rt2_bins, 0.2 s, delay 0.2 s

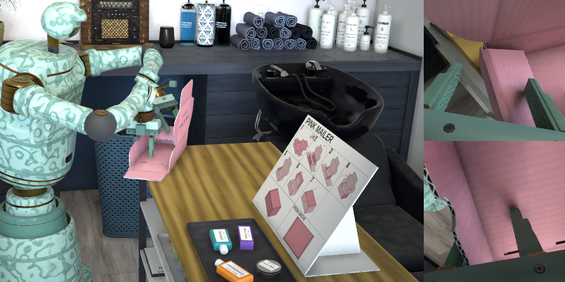R 454 -46 14, 3 0 -100, 100 -1 3, 38. L 525 108 71, 60 -32 -74, -46 -89 1, 77. Base. Camera 996 -1985 741, -15 94 -32, 98 17 4

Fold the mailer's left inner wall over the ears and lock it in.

0 128 128 128 128 128 128 170 125 123 127 133 138 154 125 128 128 128
